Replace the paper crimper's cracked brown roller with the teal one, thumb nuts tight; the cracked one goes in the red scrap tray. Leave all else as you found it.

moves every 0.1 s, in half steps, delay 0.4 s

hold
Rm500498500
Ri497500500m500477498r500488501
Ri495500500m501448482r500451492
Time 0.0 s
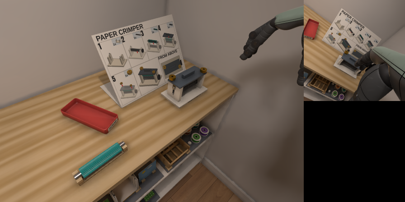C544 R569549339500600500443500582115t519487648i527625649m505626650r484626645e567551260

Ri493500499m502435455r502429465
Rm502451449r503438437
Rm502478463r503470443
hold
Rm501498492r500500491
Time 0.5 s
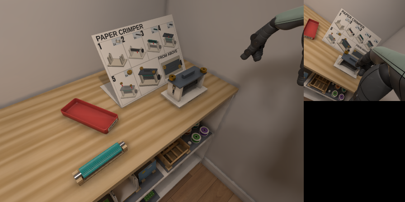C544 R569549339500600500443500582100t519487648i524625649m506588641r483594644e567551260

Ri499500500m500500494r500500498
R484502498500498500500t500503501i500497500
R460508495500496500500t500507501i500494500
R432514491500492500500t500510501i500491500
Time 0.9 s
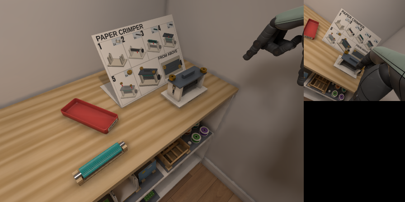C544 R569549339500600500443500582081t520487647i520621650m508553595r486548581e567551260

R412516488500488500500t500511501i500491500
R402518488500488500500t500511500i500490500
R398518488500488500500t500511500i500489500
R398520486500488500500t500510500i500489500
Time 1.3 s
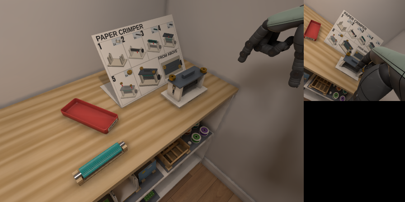C544 R563550339500600500441500581073t520492649i520615650m508553590r486548580e565552259

R398520486500488502500t500510500i500489500
R396518486500486502500t500510500i500489500
R396518486500486502500t500509500i500489500
R398520486500488502500t500509500i500494500
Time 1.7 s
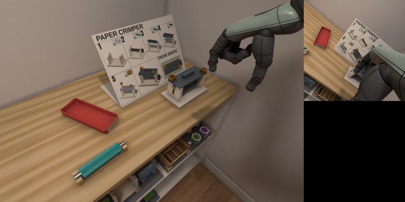C544 R541554336501600500434501575053t520506649i520602650m508553590r486548580e555556256

R398520486500488502500t500510500i500495500
R398520486502488502500t500510500i500496500
R398520486502488502500t500505499i500491499m500500499r500500499
R396518486500486502500t502521495i504474493m500500496r500500497
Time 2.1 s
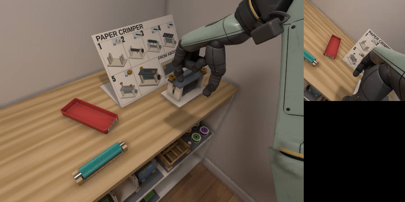C544 R518559333501600500426501568035t520517649i520589650m508553590r486548580e546558252

R396518488500486500500t500501500i499500500m500500501r501500500
R398520488500488502500i499507501m500500501r500500501
R398520486502488502500t499491502
R398518486502488502500
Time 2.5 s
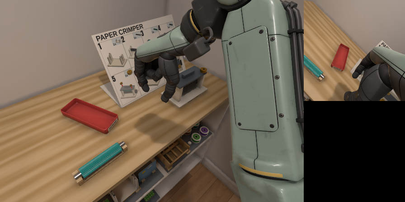C544 R495563329500600500420501560022t520527649i520582650m508553589r486548580e538559250

R398518488500488502500
R406516488500488502500
R416514490502490502500
R444510495502494502500
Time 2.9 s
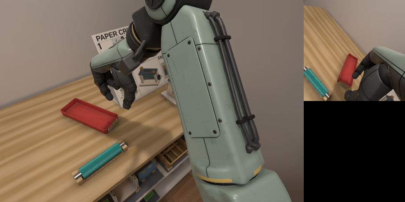C544 R472568326501600500415501552021t520528649i520584650m508553589r486548580e529558249

R478504498
hold
hold
hold
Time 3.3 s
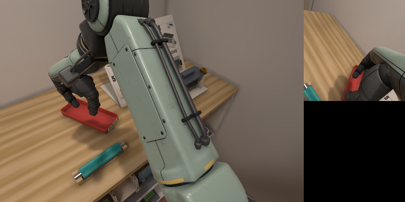C544 R452571324501600500411501545022t520528649i520584650m508553589r486548580e521556250

hold
B500500499
B503500494
B508500484
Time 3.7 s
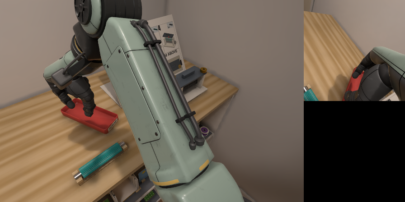C544 R451571324500600500410500545022t520528649i520584650m508553589r486548580e519555250

B513500473
R502502506 B517499463
B522499455
B525499449
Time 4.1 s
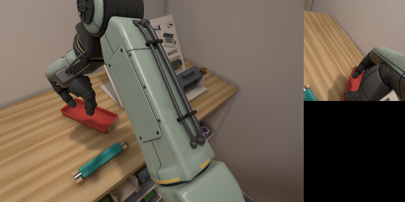C544 R453571325500600500411500546022t520528649i520584650m508553589r486548580e520555251

B527499444
B529498440
B530498438
R502502502 B529498440
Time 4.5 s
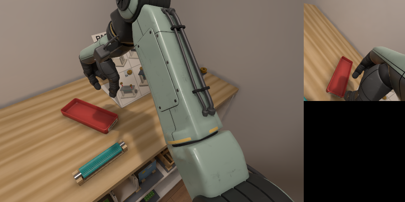C544 R466571345500600500417500556022t520528649i520584650m508553589r486548580e523555261

B528498443
B526499447
B523499454
R498498498 B519499460
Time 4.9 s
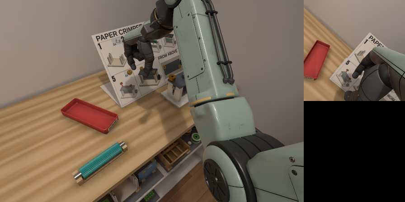C544 R490571370500600500429500571022t520528649i520584650m508553589r486548580e530555277

B515499468
B510499478
B505500490
R496498496
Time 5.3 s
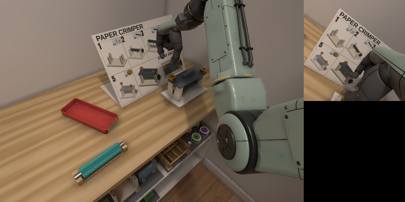C544 R513572388500600500441500581022t520528649i520584650m508553589r486548580e539555290

hold
hold
hold
R500504502
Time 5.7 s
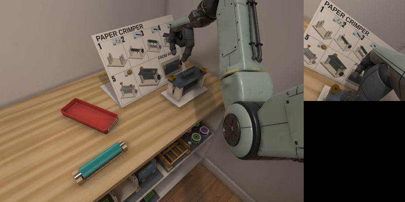C544 R522571394500600500446500584022t520528649i520584650m508553589r486548580e543555295

R498522502
R494540502500498500500
R494544502
R496540502
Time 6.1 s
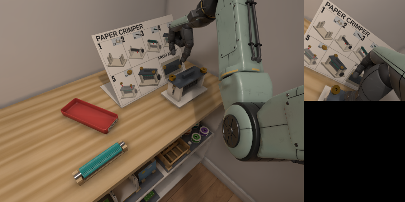C544 R521571393500600500446500584022t520528649i520584650m508553589r486548580e543555295

R498522500
R500506500
hold
hold
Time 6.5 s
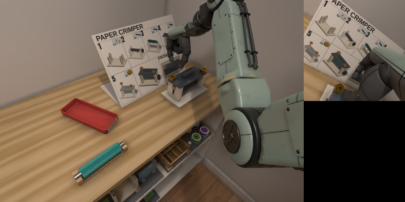C544 R520580394500600500445500583022t520528649i520584650m508553589r486548580e542557293

R498514500
R496530500500498500500
R494540498
R494546498
R496544498
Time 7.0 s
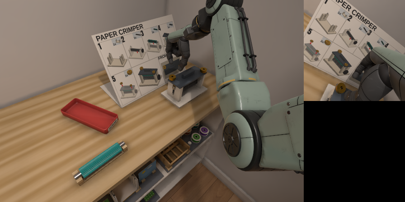C544 R520581394500600500445500584022t520528649i520584650m508553589r486548580e542557292

R498536500
R498528500
R500520500
R500510500
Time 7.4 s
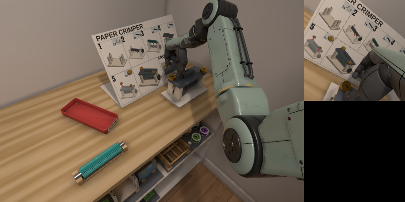C544 R519590394500600500444500583022t520528649i520584650m508553589r486548580e542558290

hold
hold
R498500476t500501500
R497496456
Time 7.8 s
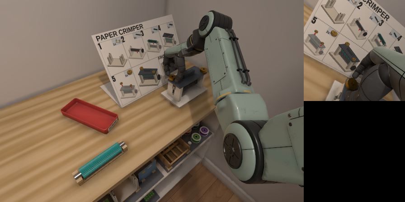C544 R519596394500600500444500583022t520527649i520584650m508553589r486548580e542559288

R501494454
R509496462i500496500
R523498472i500492499
R534500485i500491499
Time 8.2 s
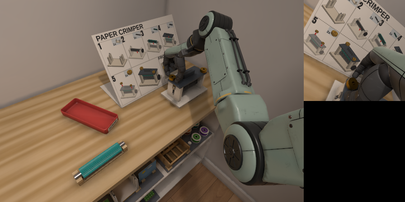C544 R519596392500600500444500583021t519528648i520585650m508553589r486548580e542560286

R540500501i499491499
R542498517i498494499
R531500529i498500500
R515500534i498503500
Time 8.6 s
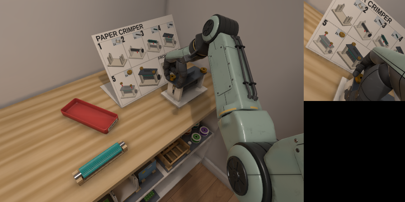C544 R519595383500600500444500583023t520528648i521589651m508553589r486548580e542563279

R495500534i499504500
R481498530t500499500i498507501
R470498517i498507501
R462500505i498508501
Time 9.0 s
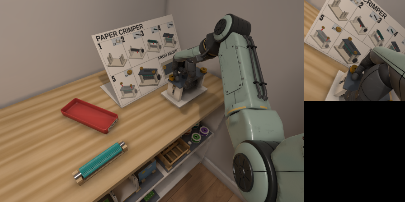C544 R527595385500600500444500583018t520528648i520579649m508552589r486548580e545562281

R458500489i498506500
R464500475
R479500468i499497500
R499500466i500495500
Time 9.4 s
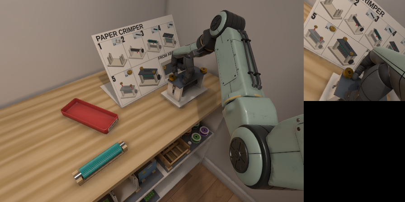C544 R525595392500600500445500583020t520528648i520582650m508553589r486548580e544560286

R515498470i500494500
R526500476i500491499
R536502489i500489499
R544500503i499488498
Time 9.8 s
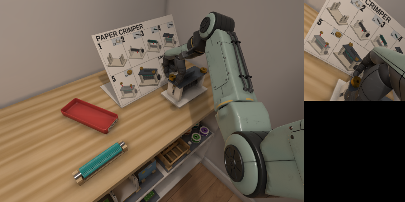C544 R518595388500600500444500583025t519528648i519590650m508553589r486548580e542561283

R546500523i498490498
R533500535i498498499
R507502536i498502500
R489498532i499504501
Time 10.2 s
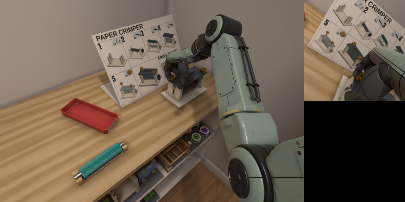C544 R520595382499600500443500582024t519527648i521589651m508553589r486548580e543563278

R478498522i499505501
R468498513i499508501
R460500499i499507501
R456500485i499504500
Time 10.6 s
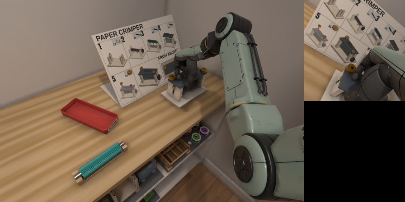C544 R528595388500600500444500583019t520528648i520579649m508552589r486548580e545561283

R469500471
R485500464i500497500
R507500466i500496500
R521500470i501494499
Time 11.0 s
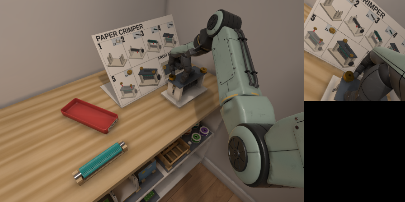C544 R523595392500600500445500583023t520528648i519587650m508553589r486548580e543560286

R530500481i501491499
R538502495i500490498
R542500511i498491499
R542500525
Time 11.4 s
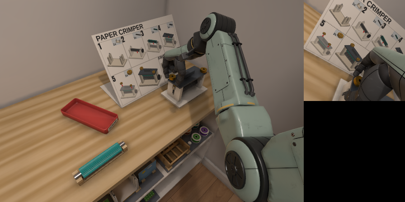C544 R518595385500600500444500583025t520528648i519592651m508553589r486548580e542562281

R523502534
R503502536i499503500
R485498530i499505501
R472498521i499506501
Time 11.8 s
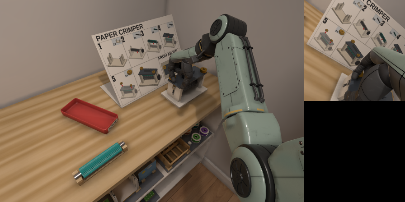C544 R524595383500600500443500582019t519527648i521579649m508552589r486548580e544563279

R458498517i499507501
R450500511
R464500505i499502500
Ri500499500
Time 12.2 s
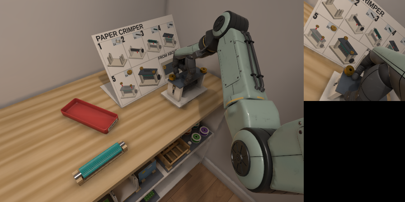C544 R527595390500600500444500583019t520528648i520579649m508553589r486548580e545560285

R502498500
Ri500498500
hold
hold
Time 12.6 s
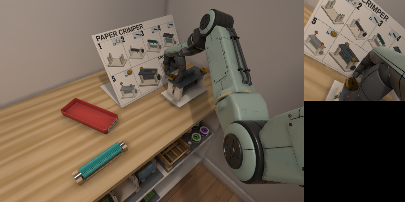C544 R518595393500600499444501583023t520528648i520586650m508553589r486548580e542559288

R498502478
R499502458
R505500456
R511500464
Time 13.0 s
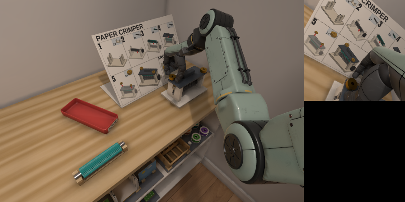C544 R519595393500600500444500583022t520528648i520585650m508552589r486548580e542559288

R523502472i501491498
R534502483i500488498
R542500499i500488498
R544500517500504500500
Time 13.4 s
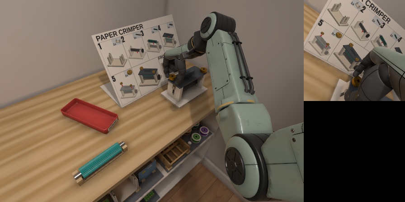C544 R518595387500600501444499583025t520528648i519592651m508552589r486548580e542562282

R531500531i498499500
R513502534i498502500
R495500532i499505501
R483498528i499505501
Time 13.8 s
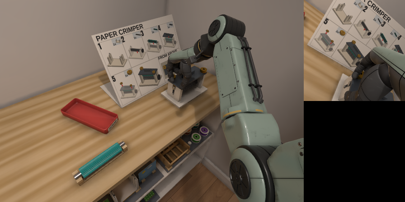C544 R523595382500600500443500582020t519527648i521580649m508552589r486548580e544563278

R472498517i499507501
R464500505i499507501
R460502489
R464500475
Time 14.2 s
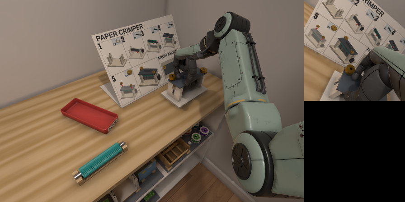C544 R527595389500600500445500583019t520528648i521578649m508552589r486548580e545561284

R479500466
R499500464i500495499
R515500468i501493499
R526500474i501490499
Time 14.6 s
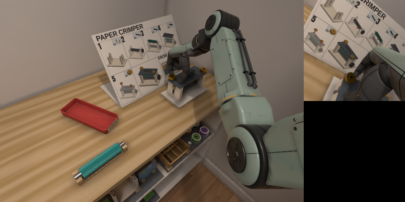C544 R521595392500600500445500584024t520528648i519589650m508553589r486548580e543560286

R538502487i500488499
R544502503i499488498
R546500521i498491498
R531500533i498499500
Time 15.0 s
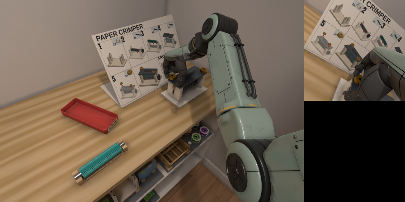C544 R519595385500600501444499583026t520528648i520593651m508553589r486548580e542562280

R509502536i498503501
R489500532i499505501
R478498522
R470498511i499505501
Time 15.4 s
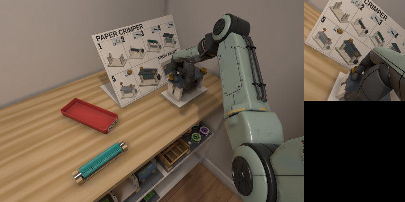C544 R526594384500600501444499583019t520527648i521578649m508552589r486548580e544562280

R464500499i499505500
R460500485i500503500
R469500471
R483500464i501496500
